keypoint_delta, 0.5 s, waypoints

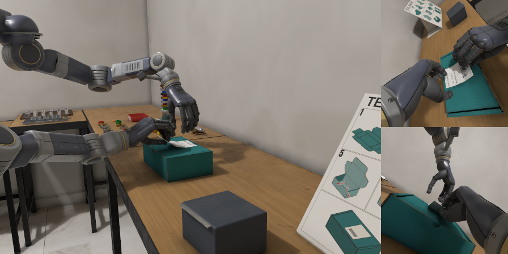R -88 235 990, 70 53 47, 44 -85 30, 0, tips 15 41 124, 20 53 125, 4 51 123, -13 71 122, -27 74 109. L -43 210 1054, -2 100 1, -60 -2 80, 45, tips 15 -17 125, 21 -77 125, 4 -77 126, -13 -77 122, -28 -79 110. Base. Camera 1095, -1 20 98, 100 3 0

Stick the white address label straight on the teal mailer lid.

R500500500t500506498i500495498m500498499l500501500 L514533470499500503505500496t500500500i500500501l500500500 B500500500
